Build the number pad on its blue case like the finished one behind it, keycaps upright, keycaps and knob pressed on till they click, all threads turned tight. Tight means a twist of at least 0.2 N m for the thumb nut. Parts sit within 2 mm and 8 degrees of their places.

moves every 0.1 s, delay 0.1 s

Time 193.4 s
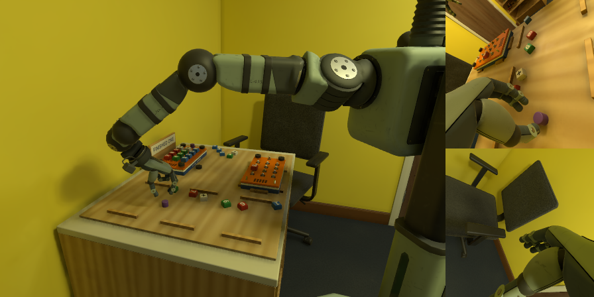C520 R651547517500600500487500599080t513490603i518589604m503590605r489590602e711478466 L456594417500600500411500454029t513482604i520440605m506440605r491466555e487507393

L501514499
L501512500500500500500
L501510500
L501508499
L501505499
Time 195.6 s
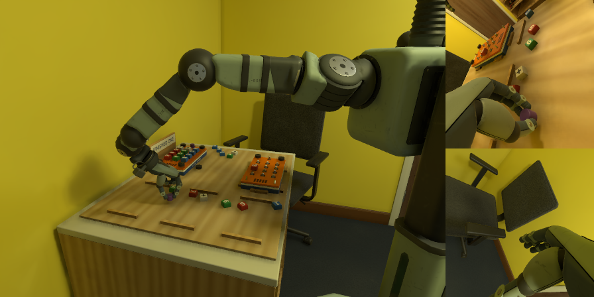C520 R651547517500600500487500599080t513490603i518589604m503590605r489590602e711478466 L461598422500600500413500451012t513475604i520450605m505449605r491466553e487506396

L548492537501491500500r500500498e510464523
L549493537500490499500t500487496i499508497m500507497r500500498
L549493537500489499500t501485496i498508497m500508497r500500498
L549493538501488499500t501487496i498507497m500507497r500499498
L549493539501488500500t501488496i498506498m500506497r500499498
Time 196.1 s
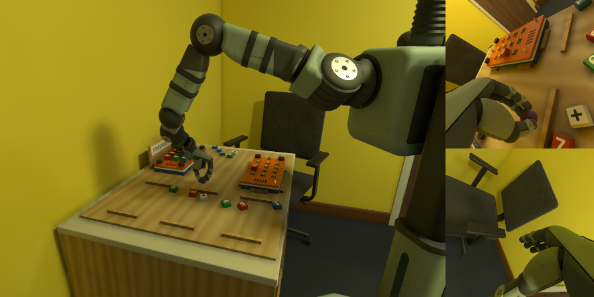C520 R651547517500600500487500599080t513490603i518589604m503590605r489590602e711477466 L487594442500600500423500436012t513475604i520451605m505449605r491466550e492488409

L549493539500488500500r500499498
L549493537500487499500r500499498e511487514
L549493537501487499500e510492514
L548493538501488500500e511494519
L548493538500488500500
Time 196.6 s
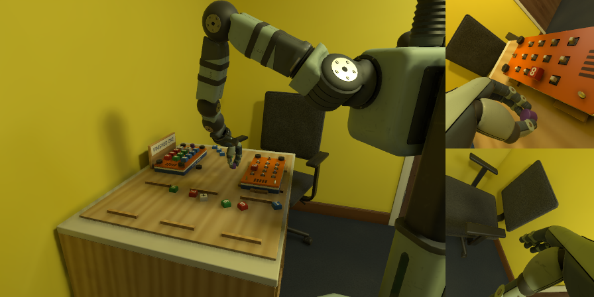C520 R651547517500600500487500599080t513490603i518589604m503590605r489590602e711478466 L513591464500600500440500420012t513475604i520451605m505449605r491464547e499479418

L548493539500488500500t501487496
L548493538501489499500t501488497m500506498
L548493537501491499500
L546495535500492500500
L539502530500494500500
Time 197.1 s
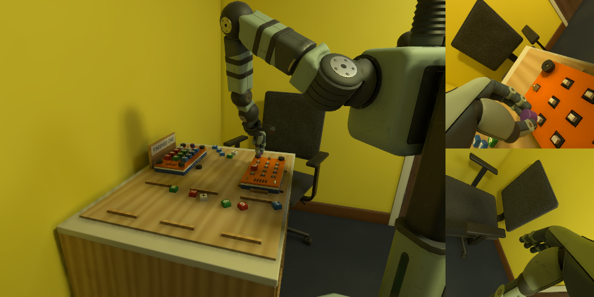C520 R651547517500600500487500599080t513490603i518589604m503590605r489590602e711477466 L538588485500600500456500410012t513475604i520451605m505449605r491464547e509477435

L529508522501496499500
L515506511
hold
hold
hold
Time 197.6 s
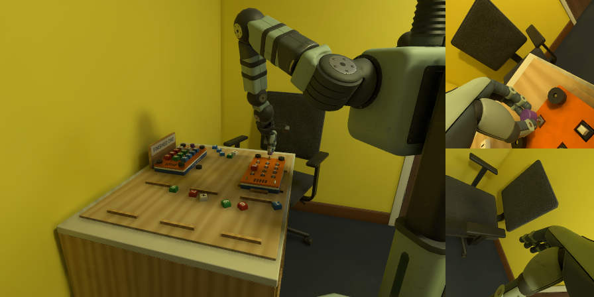C520 R651547517500600500487500599080t513490603i518589604m503590605r489590602e711477466 L548590493500600500461500408012t513475604i520451605m505449605r491464547e519479446

hold
L500500500
L500501500499500500500
L500503500498500500500
L499504500497499499500
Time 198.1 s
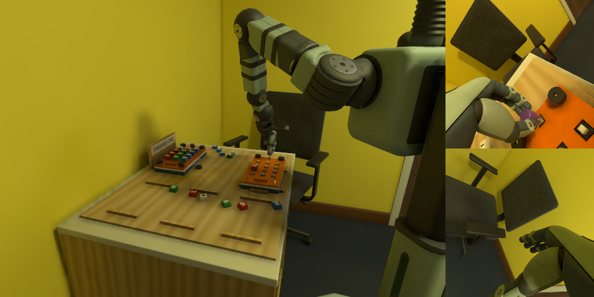C520 R651547517500600500487500599080t513490603i518589604m503590605r489590602e711478466 L548591493500600499461499408012t513475604i520451605m505449605r491464547e519479446

L499505500497499499500
L500505500
L500505499
L500505499
L499506499t501487496i499506498
